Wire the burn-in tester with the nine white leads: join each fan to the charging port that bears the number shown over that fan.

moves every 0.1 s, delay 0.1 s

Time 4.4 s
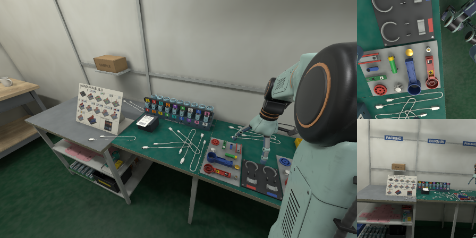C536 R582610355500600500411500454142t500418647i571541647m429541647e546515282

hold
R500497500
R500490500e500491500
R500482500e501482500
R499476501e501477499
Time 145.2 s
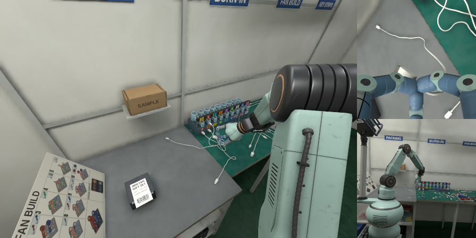C536 R559633390456580541559560447000t500494631i507504633m492504632e557526306

R546480485502513501500m510495493
R542483488501510501500
R536488495501507500500
R527494503501504500500
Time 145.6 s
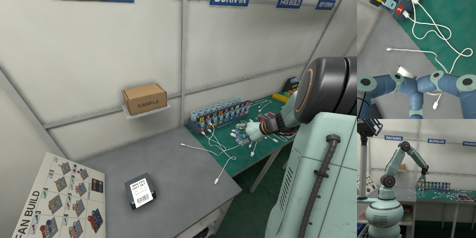C536 R580624383462578551547563438000t500494631i507504633m492504633e560521297

R520499508500502500500i490495492
R515502513500502500500
R513506521500502500500
R513511529500502500500
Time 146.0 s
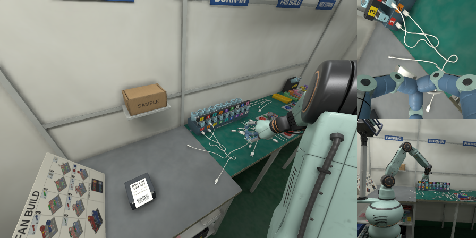C536 R589623386465577553544564437000t500494631i507504633m493504633e565523299

R511518537501504500500
R507524542501505500500
R502528545501506500500
R498530545501506500500
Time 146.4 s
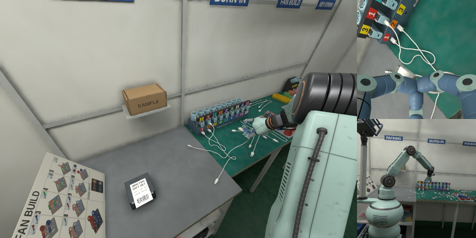C536 R594630401467577555541564435000t500494631i507504633m493504633e570532310

R495531543501506500500
R493533542502506500500
R491535540502507500500
R488536539501507501500
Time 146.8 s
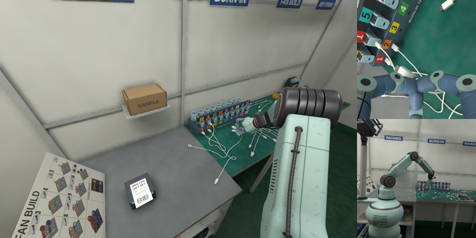C536 R593644420471576558535565432000t500494631i507504633m493504633e573545323

R486536537501506501500
R484537536502506501500
R482537535501506501500t500506496
R482535533501505500500
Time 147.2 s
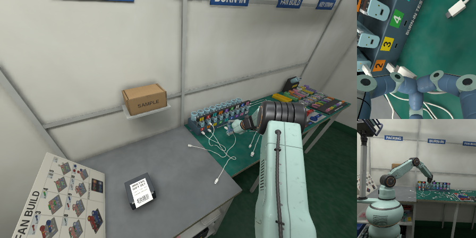C536 R588659436475575561528566430000t500494631i507504633m493504633e571561335

R483529528501503500500
R485523524501502500500
R489516518
R492510511501501500500
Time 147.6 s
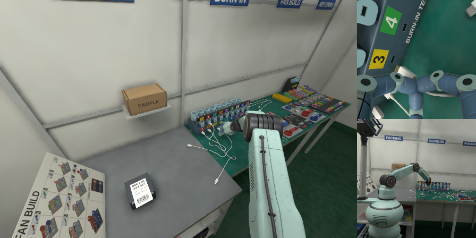C536 R581672449478575562524566429000t500494631i507504633m493504633e568576342

R496505505
R499501502
hold
hold
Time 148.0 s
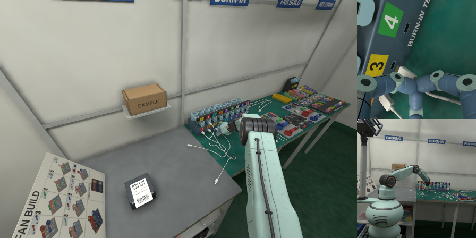C536 R579675452478575563523567429000t500494631i507504633m493504633e568581343

hold
hold
hold
R498500502502501496500
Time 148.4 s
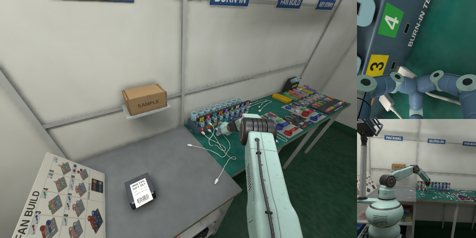C536 R579675452478574563523567429000t500494631i507504633m493504633e567581343

R497499503504502493500
R496499503505502492500
R498499502504502493500
hold
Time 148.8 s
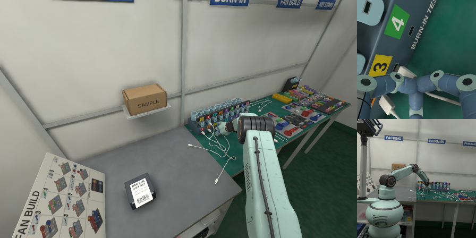C536 R578675453486573567528568432000t500494631i507504633m493504633e565578343

hold
R500500500
hold
hold
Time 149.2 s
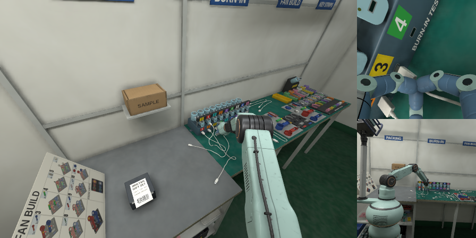C536 R578675453489572568529568433000t500494631i507504633m493504633e563577343

hold
hold
R500501500
R500501501
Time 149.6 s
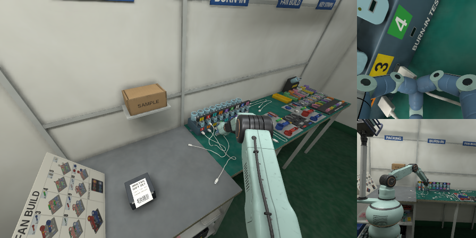C536 R578675453489572568529568433000t500494631i507504633m493504633e563577343

R499502502
R498502502501499499500
R498501502
R499500502500500500500
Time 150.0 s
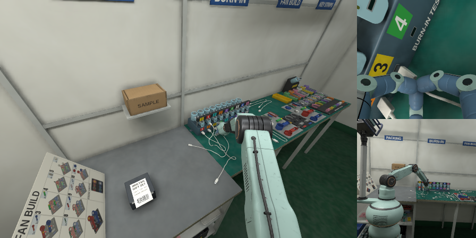C536 R577675454489572568530568433000t500494631i507504633m493504633e563578344

R499500503
R498500503
R497501503
R497500503
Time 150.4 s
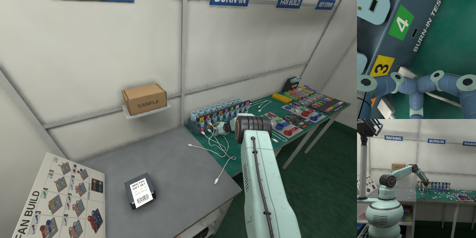C536 R577675454489572568530568433000t500494631i507504633m493504633e563579344

R498500503
hold
Rt500505497
hold
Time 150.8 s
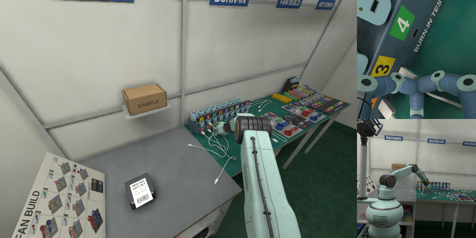C536 R577675455489572568530568433000t500494631i508505633m493505633e563579344

R497501503t500506496i488493491m511493491
R497501504t500508494i485491488m514491488
R496501505
R495500506
R495500507t500508494
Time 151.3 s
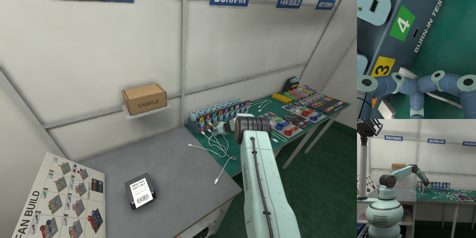C536 R577676455489572568530568433000t500495631i508505633m493505633e563580344

R494500508
R494501508i484490487
R494500508t500508494
R494500509
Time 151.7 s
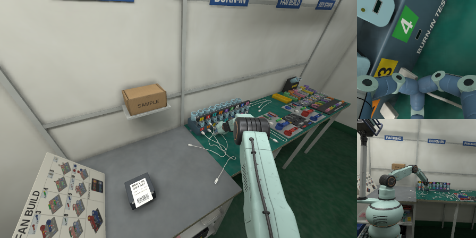C536 R576675457489572568530568433000t500495631i508506633m493506633e562581345

hold
Rm515489488
R496501506
R498501503
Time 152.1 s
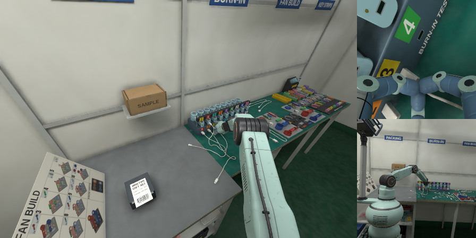C536 R576675457489572568530568433000t500496630i507507633m492507633e562581345

R499501501
R500501499
R500501498
R500501498m515490487
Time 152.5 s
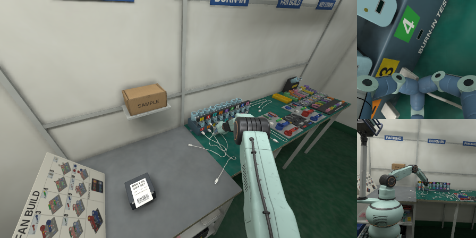C536 R576675456489572568530568433000t500495631i507505633m493505633e563580344

Rt500506496i488493491m511493491
Ri488493490
R500500499t500508495i487492489m513493489
Rt500507495i488493490m511493490
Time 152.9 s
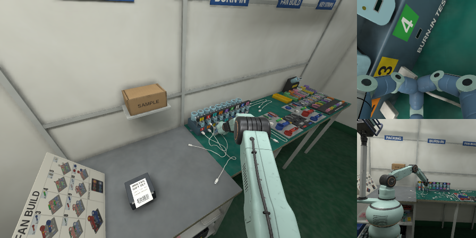C536 R576675456489572569530568433000t500494632i507504634m493504634e563580344

hold
Rt500505496i490494491m510494492
R500500501501500500500t500499498i496498495m503498495
R500500501503500501500t500492500i504503498m496503498
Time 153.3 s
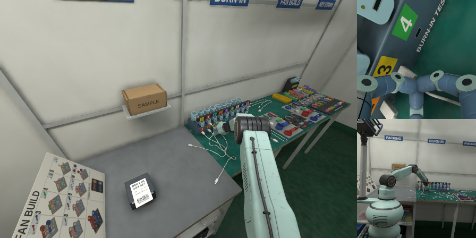C536 R576675455489572568530568433000t500494632i507504634m493504633e563580344

R500500500505499502500t500490501i507505499m493504500
R500500499507499503500i508505501m492504501
R501500498508499503500i506504501m495503501
R502499497509499502500t500493500i507504500m493504500
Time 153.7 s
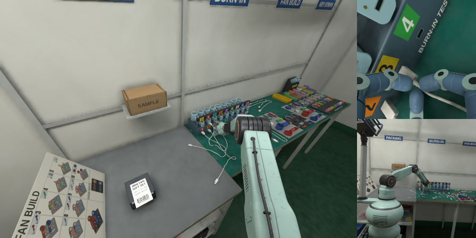C536 R576676455486567573529573438013t500485632i513507632m488507632e564580344

R503498496508499502500i505503500
R504497494506499502500
R505496493504500501500
R505495492503500500500
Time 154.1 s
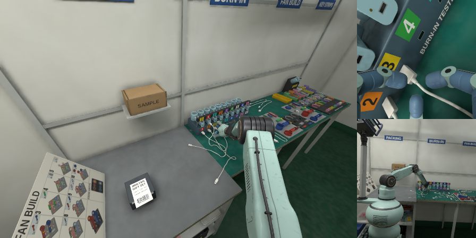C536 R577675454483558580527580447027t500478632i519511632m482511632e565579343

R505494491
R504495492
hold
hold
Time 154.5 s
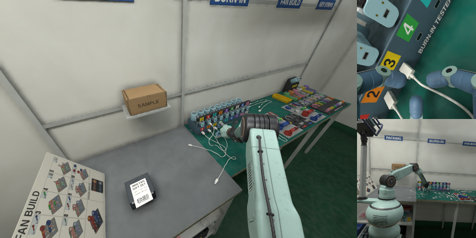C536 R579672450484556581527582449028t500478632i519511633m481511632e567575342

hold
R501494496
R502486489499499500500
R501481478497497499500
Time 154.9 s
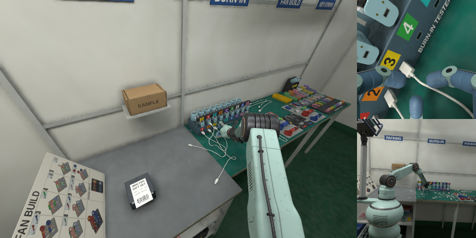C536 R579671449483556581527582449028t500478632i519511633m481511632e567574341

R498481468494494498500
R491485460491489497500
R482492457489483496500
R471498465489477495500
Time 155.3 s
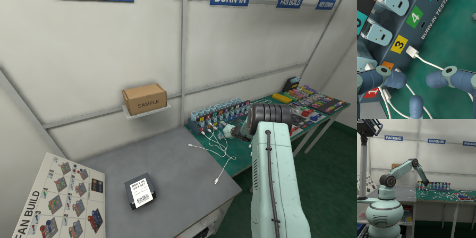C536 R578664437478563575534577446028t500478632i519511633m481511632e567560336

R461501477490472496500
R452501487491467497500
R445500492491464498500
R444497493490464496500
